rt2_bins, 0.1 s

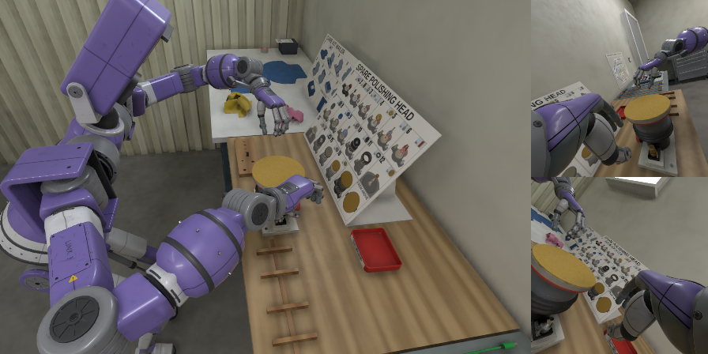R 562 -209 180, 45 21 -87, 69 54 48, 38, tips 15 20 125, 21 73 125, 4 74 125, -12 74 122. L 540 102 198, -1 -42 -91, -56 75 -34, 38, tips 15 -21 124, 21 -73 125, 4 -73 125, -12 -74 122. Base. Camera 369 -699 703, 15 75 -65, 98 -17 3

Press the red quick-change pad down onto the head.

0 126 131 128 131 128 141 155 128 128 128 128 128 128 128 128 128 128 128 128 128 127 128 126 125 124 156 128 128 128 128 128 128 128 128 128 128 128 128 128 128 128
